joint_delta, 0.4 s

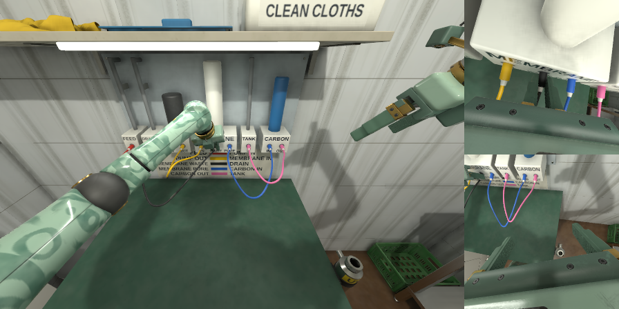R joints 107 70 -61 116 137 -117 69, 425 -307 486, 52 20 -83, 34 -94 -1, 110. L joints 78 9 -53 61 74 -97 72, 680 71 293, 53 -15 -83, -1 -98 18, 13. Torso joints 421. Base. Head 0 33. Camera 128 0 619, 84 0 -55, 0 -100 0

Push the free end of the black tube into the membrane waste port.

R500499500499500500500500 L497501499504494506500515
